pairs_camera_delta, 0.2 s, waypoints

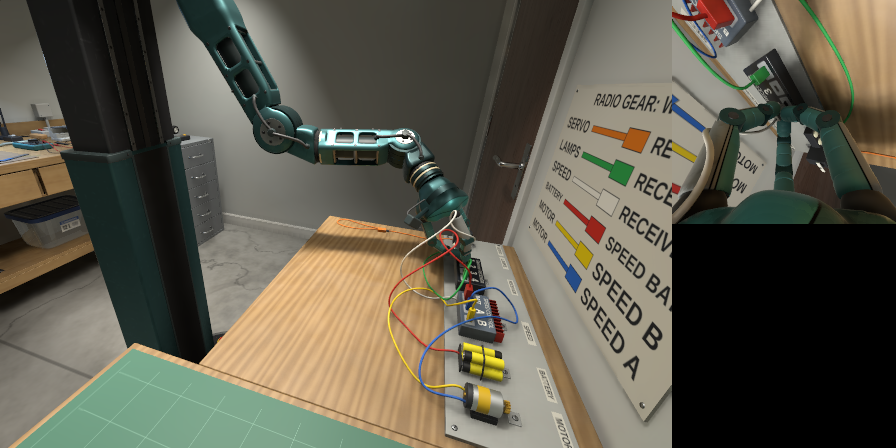R 251 57 612, 44 87 22, -15 -17 97, 5, tips 0 -14 153, 4 2 148, -12 7 153. Base. Camera 353, 5 -91 -42

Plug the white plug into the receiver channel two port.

position x=-1 y=+4 z=+2 rotation rx=+0.0 ry=+0.0 rz=+0.1 grip=-5 thumb thumb_x=+0 thumb_y=+9 thumb_z=-4 index index_x=-2 index_y=-1 index_z=-1 middle middle_x=+12 middle_y=-7 middle_z=-6 | base forward=+0 left=+0 turn_left=+0.0
